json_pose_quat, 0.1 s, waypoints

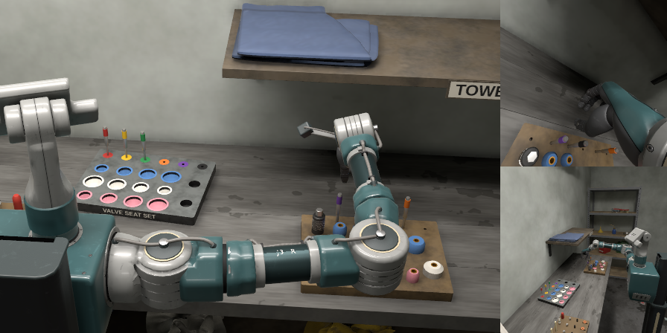R 560 -495 139, 13 -1 -99, 97 -19 13, 21, tips 15 29 125, 24 65 125, 6 65 125, -10 40 66, -21 39 60. Base. Camera -797 -336 1058, 83 3 -56, 5 -100 2
{"arm": {"position": [0.560, -0.495, 0.139], "rotation": [0.044, 0.771, 0.634, 0.045], "gripper": 0.021, "thumb": [0.015, 0.029, 0.125], "index": [0.024, 0.065, 0.125], "middle": [0.006, 0.065, 0.125], "ring": [-0.010, 0.040, 0.066], "little": [-0.021, 0.039, 0.060]}, "base": [0.000, 0.000, 0.000]}

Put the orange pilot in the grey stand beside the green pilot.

{"arm": {"position": [0.550, -0.524, 0.138], "rotation": [0.051, 0.753, 0.654, 0.051], "gripper": 0.022, "thumb": [0.015, 0.028, 0.125], "ring": [-0.010, 0.041, 0.065]}, "base": [0.000, -0.001, 0.000]}
